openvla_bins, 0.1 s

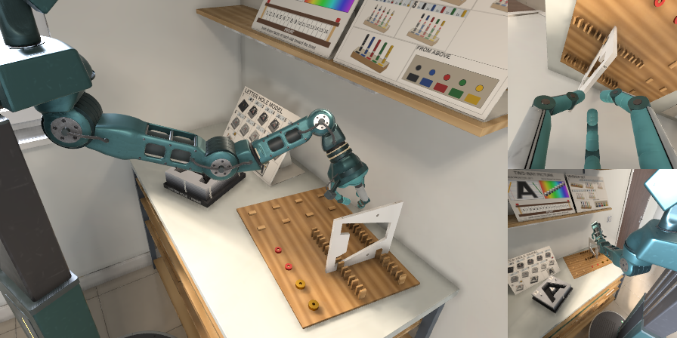R 275 81 982, 36 69 63, -38 -51 77, 28, tips 0 -22 153, 20 11 152, -19 11 153. Base. Camera 1713, 1 -83 -55

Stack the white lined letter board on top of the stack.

129 128 128 128 128 128 51 128 128 128 128 128 128 128 128 128 128 128 128
